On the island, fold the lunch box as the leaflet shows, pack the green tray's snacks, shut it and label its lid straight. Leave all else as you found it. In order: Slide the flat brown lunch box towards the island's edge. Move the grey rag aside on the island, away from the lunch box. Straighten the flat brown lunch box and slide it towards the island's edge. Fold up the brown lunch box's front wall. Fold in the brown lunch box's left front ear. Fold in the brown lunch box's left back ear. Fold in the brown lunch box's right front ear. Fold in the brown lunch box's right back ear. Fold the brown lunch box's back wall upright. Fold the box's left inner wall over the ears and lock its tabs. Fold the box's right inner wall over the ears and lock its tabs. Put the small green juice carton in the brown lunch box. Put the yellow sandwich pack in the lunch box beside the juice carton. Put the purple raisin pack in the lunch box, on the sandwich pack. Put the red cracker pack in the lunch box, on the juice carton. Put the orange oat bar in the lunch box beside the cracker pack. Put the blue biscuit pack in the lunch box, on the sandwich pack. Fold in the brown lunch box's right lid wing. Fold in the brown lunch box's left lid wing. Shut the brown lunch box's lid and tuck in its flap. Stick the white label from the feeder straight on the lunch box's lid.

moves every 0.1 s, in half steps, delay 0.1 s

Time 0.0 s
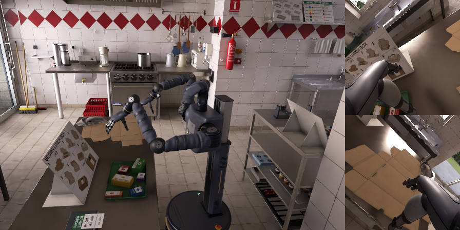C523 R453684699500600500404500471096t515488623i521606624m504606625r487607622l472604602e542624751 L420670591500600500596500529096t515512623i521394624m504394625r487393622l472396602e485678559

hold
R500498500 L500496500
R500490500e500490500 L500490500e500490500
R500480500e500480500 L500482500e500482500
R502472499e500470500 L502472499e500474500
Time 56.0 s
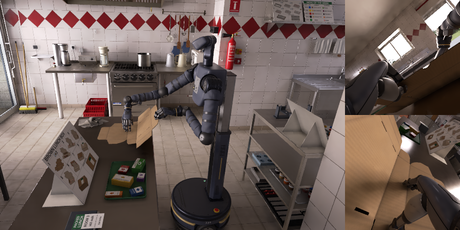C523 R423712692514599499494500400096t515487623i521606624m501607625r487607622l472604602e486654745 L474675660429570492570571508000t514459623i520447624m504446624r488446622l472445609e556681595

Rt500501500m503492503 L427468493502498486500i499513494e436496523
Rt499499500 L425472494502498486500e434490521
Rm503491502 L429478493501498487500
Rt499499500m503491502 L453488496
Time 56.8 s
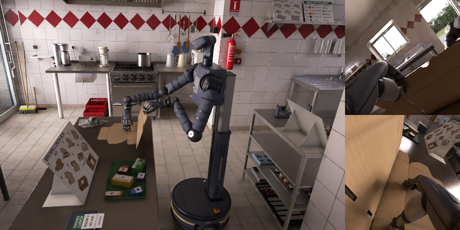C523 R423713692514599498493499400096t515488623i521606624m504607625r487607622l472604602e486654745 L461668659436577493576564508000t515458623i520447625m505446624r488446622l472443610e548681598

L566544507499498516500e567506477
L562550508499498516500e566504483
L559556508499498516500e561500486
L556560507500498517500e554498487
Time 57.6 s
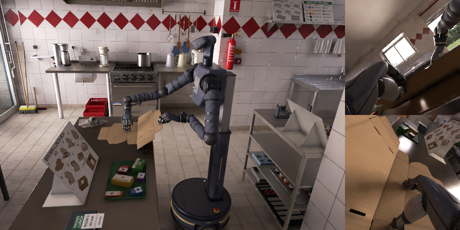C523 R423713692514599498493499400096t515488623i521606624m505606625r487607622l472604602e486654745 L486690662420559491559580507000t515459623i520447625m505446624r488446621l473447609e570681592

R506478505 L520552501500500510500
R508462504 L516546501499498508500
R512458504504500502500m499505499 L514544502499498508500
R535476508502498506500m498508498 L514544502500500507500
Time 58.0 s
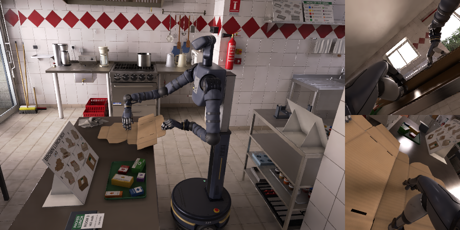C523 R424707693515599501493502400096t515488623i521606624m506598627r487607622l472604602e487654749 L490701662415552490552585506000t515459623i520447624m505446624r488447621l473447609e571681594

R556494510500496510500 L513544501500500507500
R565502513498496511500m499504499 L508542501500500507500
R565504513498496511500 L506540501499500506500
R564506511498496511500 L504540502499500506500t504474487
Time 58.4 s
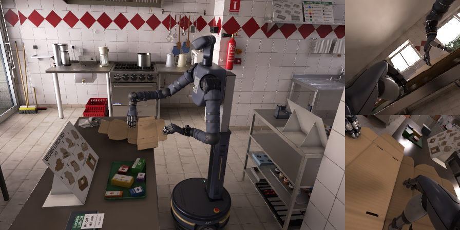C523 R435705695507600501496502400096t515488623i521606624m504606625r487607622l472604602e498662761 L492710662412547490546588506000t515460623i520447624m505446624r488447621l473447609e571683597

R557508509498496511500 L503536500499500506500
R539518507 L502522499
R519526503500498503500
R506532501
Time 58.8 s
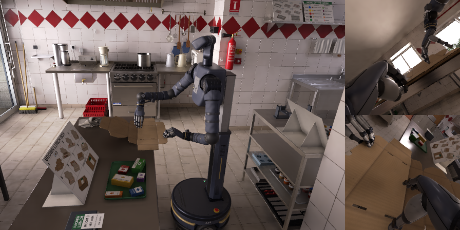C523 R446708697500600500498500400096t515488623i521606624m504606625r487607622l472604602e506665767 L493715663410543489543590505000t516460623i520446625m505445624r488447621l473447609e570683599

R500530500
R500530500
R500528500
hold
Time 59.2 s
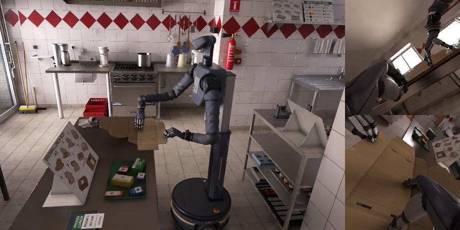C523 R446713697499600499498499400096t515488623i521606624m504606624r487607622l472604602e507667767 L493715663410543489543590505000t516460623i520446625m505445624r488447621l473447609e570683599

R501520502
hold
Rm499501502
Lt502482492i500510496m500504498r500503498
Lt500495498i500503499m500501499r500501500
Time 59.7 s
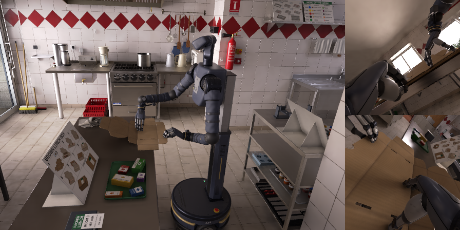C523 R446713697499600498498498400096t515487623i521606624m505606625r487607622l472604602e507667767 L493715663410543489542590505000t516460623i521446625m505445624r488447621l473447609e570683599

Lt500501500i500499500m500499500r500499500l500499500
L500502500t500502500i499498500m500498500r500498500l500497500
Rt501501501 Li500498500m500498500r500498500
Rm498502502
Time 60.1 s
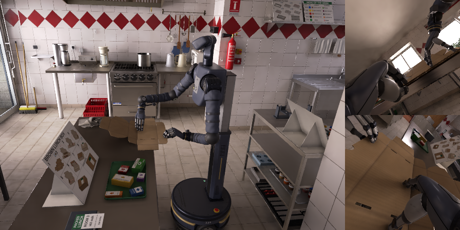C523 R446713697499600497498497400096t515487623i521606624m505606625r487607622l472604602e507667767 L493716663411544490543590505004t515463624i520443625m505443624r488445621l473445609e571683599

L497498500t500501500i500498500m500498500r500498500l500498500
L496492505501502494500t500502500m500499500
Rm498503501 L494482512501504487500t500505500i500496500m500496501r500493500l500494500
L490472517502506482500t500506500i500496500m500496501l500492500
